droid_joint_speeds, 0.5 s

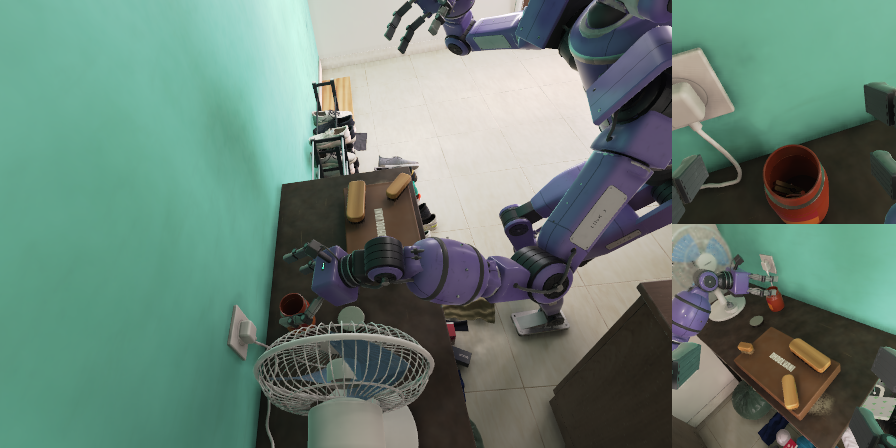R joints 55 65 33 135 -82 85 39, 486 -168 404, 55 69 -47, 55 -72 -42, 128. L joints 62 40 14 83 38 -59 172, 839 362 148, 86 -11 -50, -13 -99 0, 128. Torso joints 341. Camera 635 773 826, 10 -65 -75, -99 3 -16

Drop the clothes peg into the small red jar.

[0.00, 0.00, 0.00, 0.00, 0.00, 0.00, 0.00, 0.00, 0.06, -0.01, 0.07, 0.07, -0.05, -0.20, 0.01, 0.00, -0.001]
